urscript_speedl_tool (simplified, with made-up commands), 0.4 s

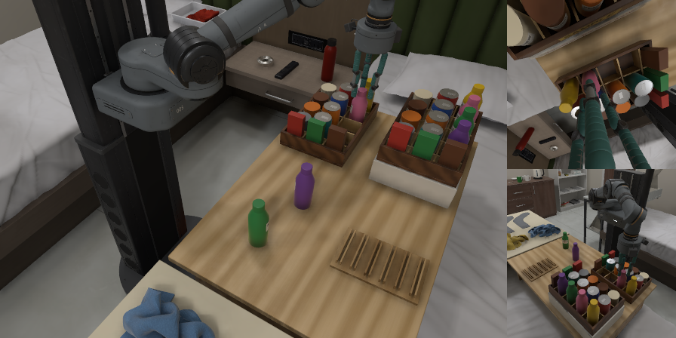R 316 627 997, 0 100 0, -21 0 -98, 38. Base. Camera 1562, 0 69 73, 100 0 0

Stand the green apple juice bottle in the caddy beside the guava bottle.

speedl(in_tool([-0.003, 0.008, -0.060, 0.00, 0.00, 0.00]), a=5)
rq_move(180)
set_base([0.000, 0.000, 0.000])
